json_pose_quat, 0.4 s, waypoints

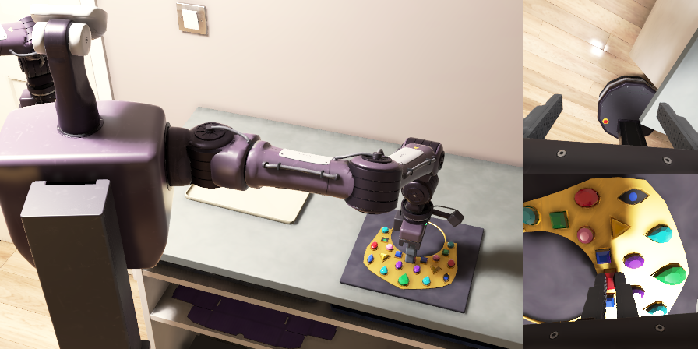R 207 -648 29, 0 0 -100, -94 35 0, 10. L 477 193 201, 0 0 -100, 0 -100 0, 110. Base. Camera -1090 -348 1320, 78 2 -63, 0 -100 -3
{"right": {"position": [0.207, -0.648, 0.029], "rotation": [0.001, -0.570, 0.822, 0.002], "gripper": 0.010}, "left": {"position": [0.477, 0.193, 0.201], "rotation": [0.001, -1.000, 0.000, 0.001], "gripper": 0.110}, "base": [0.000, 0.000, 0.000]}

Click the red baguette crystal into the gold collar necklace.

{"right": {"position": [0.208, -0.648, 0.027], "rotation": [0.001, -0.566, 0.824, 0.002], "gripper": 0.025}, "left": {"position": [0.477, 0.193, 0.200], "rotation": [0.000, -1.000, 0.000, 0.000]}}
